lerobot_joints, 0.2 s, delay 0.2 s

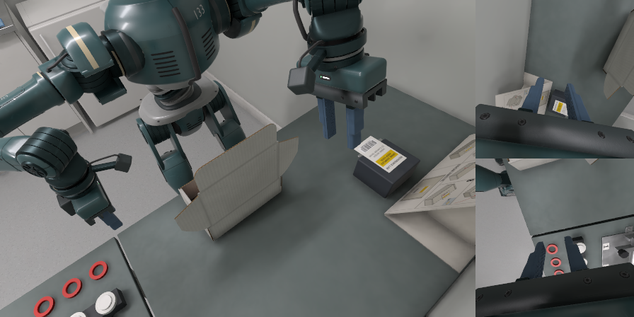R joints 73 82 -63 123 -86 100 -48, 345 -355 210, 0 0 -100, 100 -1 0, 33. L joints 111 3 -87 50 -87 96 -43, 594 19 376, 26 0 -96, -96 1 -26, 36. Torso joints 378. Base. Camera 758 -264 701, -56 31 -77, 60 79 -11
{"right_j1.pos": 73.2, "right_j2.pos": 82.2, "right_j3.pos": -62.8, "right_j4.pos": 123.4, "right_j5.pos": -85.8, "right_j6.pos": 100.1, "right_j7.pos": -48.4, "right_grip.pos": 30, "left_j1.pos": 111.4, "left_j2.pos": 3.1, "left_j3.pos": -87.3, "left_j4.pos": 50.4, "left_j5.pos": -87.2, "left_j6.pos": 96.1, "left_j7.pos": -42.9, "left_grip.pos": 33, "t1.pos": 378.4, "forward.pos": 0.0, "left.pos": 0.0, "turn_left.pos": 0.0}

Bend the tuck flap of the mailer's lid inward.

{"right_j1.pos": 73.2, "right_j2.pos": 82.5, "right_j3.pos": -62.8, "right_j4.pos": 123.6, "right_j5.pos": -85.8, "right_j6.pos": 100.0, "right_j7.pos": -48.4, "right_grip.pos": 30, "left_j1.pos": 111.4, "left_j2.pos": 3.2, "left_j3.pos": -87.3, "left_j4.pos": 50.7, "left_j5.pos": -87.2, "left_j6.pos": 96.1, "left_j7.pos": -42.8, "left_grip.pos": 33, "t1.pos": 378.4, "forward.pos": -42.0, "left.pos": -12.6, "turn_left.pos": -0.2}
